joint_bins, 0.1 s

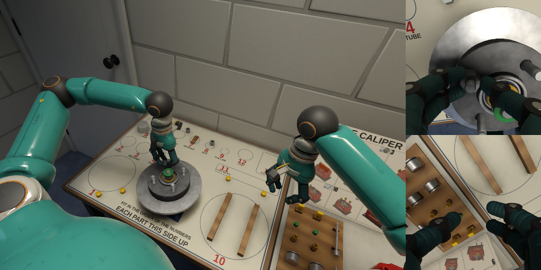R joints 106 86 -46 116 111 -109 5, 424 -267 210, -1 0 -100, 55 84 -1, 28, tips 0 -23 145, 12 22 146, -12 22 146. L joints 121 62 -72 117 -75 92 -21, 428 101 131, 0 0 -100, -24 -97 0, 14, tips 0 15 145, 12 -16 146, -12 -16 146. Torso joints 373. Base. Camera 24 -195 710, 68 28 -67, 42 -91 5

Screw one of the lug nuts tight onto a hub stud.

128 128 128 128 128 128 128 57 128 128 128 128 128 128 128 128 128 128 128 128 128 128 128 127 32 128 130 128 128 126 128 128 126 128 128 128 128 128
